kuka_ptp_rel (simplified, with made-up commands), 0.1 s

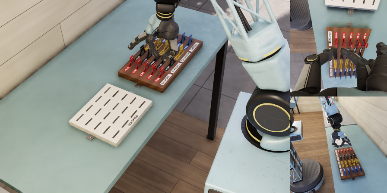R joints 6 28 -36 124 37 33 -61, 514 -316 131, 11 -2 -99, 98 -14 11, 10, tips 0 -18 176, 30 115 164, 0 16 178, -30 113 166. Torso joints 542. Camera 69 738 996, 32 -65 -69, -91 -41 -4

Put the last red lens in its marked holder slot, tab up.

PTP_REL {A1 -2.34, A2 -1.56, A3 -1.54, A4 -0.35, A5 -2.33, A6 1.79, A7 3.03}
GRIP(10.6)
SET_ring({ring_x 0.0, ring_y 2.0, ring_z -0.9})
